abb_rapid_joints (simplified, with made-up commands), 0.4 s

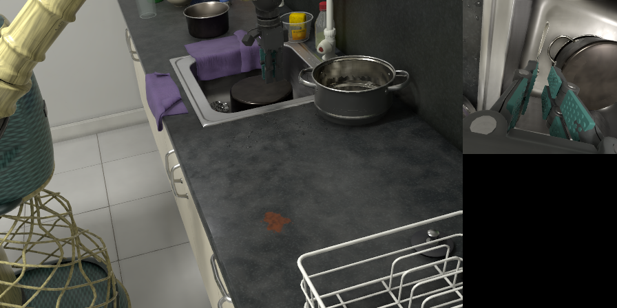R joints 137 5 20 85 -21 -56 24, 837 -97 961, 0 1 -100, 0 100 1, 18. Torso joints 526. Camera 383 -1527 1677, 18 82 -54, 96 -27 -10
MoveAbsJ [137.1,5.3,20.3,85.4,-20.5,-55.9,23.8], v10, fine, tool0;
g_MoveTo 17.8;
Set_torso [525.9];

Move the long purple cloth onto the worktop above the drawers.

MoveAbsJ [144.1,7.1,23.9,95.9,-23.3,-54.9,19.2], v300, fine, tool0;
